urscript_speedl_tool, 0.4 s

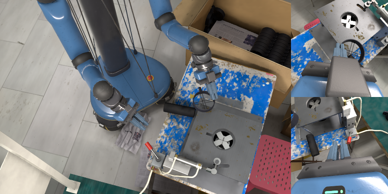R -118 1169 468, 61 71 -36, -52 0 -86, 12. L 173 1167 586, 27 71 -65, -93 2 -37, 2. Camera 2092, -8 89 45, 100 9 0

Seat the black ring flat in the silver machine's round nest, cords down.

speedl(in_tool([0.000, 0.000, 0.000, 0.00, 0.00, 0.00]), a=5) # right
rq_move(222) # right
speedl(in_tool([0.106, 0.009, 0.106, 1.00, -0.05, -0.99]), a=5) # left
rq_move(255) # left
